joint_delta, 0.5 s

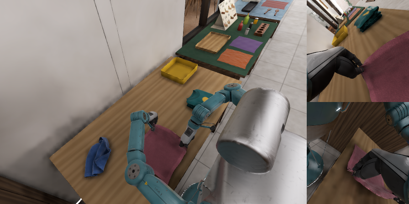R joints 58 51 -69 139 64 -63 -1, 316 -86 875, 0 0 -100, 16 99 0, 0, tips 14 40 125, 21 49 125, 3 52 126. L joints 80 2 -74 57 84 -60 -33, 558 -88 874, 1 0 -100, -16 99 0, 0, tips 18 -42 123, 22 -57 125, 4 -53 124. Torso joints 268. Base. Camera 167 311 1719, 45 -49 -75, -78 -62 -7

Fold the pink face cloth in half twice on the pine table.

R548409501485520443531500t505531486i498483491m502489494 L511559523554534453457500t500479489i497517493m500505497 B500500500
